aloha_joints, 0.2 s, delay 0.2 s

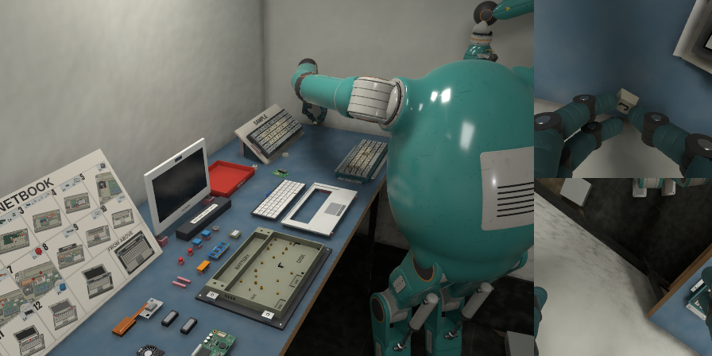R joints 18 141 22 134 -40 68 140, 290 -231 263, 0 0 -100, 0 100 0, 126, tips 0 -75 146, 12 74 147, -12 74 147. L joints 93 34 -59 39 -95 72 80, 710 139 57, 21 -26 -94, 54 83 -11, 5, tips 0 13 146, 12 -12 147, -12 -7 146. Torso joints 439. Base. Camera -949 759 710, 86 -21 -46, -25 -97 -2
[1.618, 0.586, -1.022, 0.684, -1.665, 1.251, 1.390, 0.04, 0.000, 0.013, 0.146, 0.012, -0.012, 0.147, -0.012, -0.007, 0.146, 0.322, 2.460, 0.387, 2.340, -0.699, 1.195, 2.445, 1.00, 0.000, -0.075, 0.146, 0.012, 0.074, 0.147, -0.012, 0.074, 0.147, 0.439, 0.000, 0.000, 0.000]

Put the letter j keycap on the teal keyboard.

[1.556, 0.703, -0.992, 0.974, -1.533, 1.435, 0.880, 0.02, 0.000, 0.011, 0.145, 0.012, -0.010, 0.146, -0.012, -0.007, 0.146, 0.321, 2.461, 0.387, 2.340, -0.700, 1.194, 2.445, 1.00, 0.000, -0.075, 0.146, 0.012, 0.074, 0.147, -0.012, 0.074, 0.147, 0.439, 0.000, 0.000, 0.000]
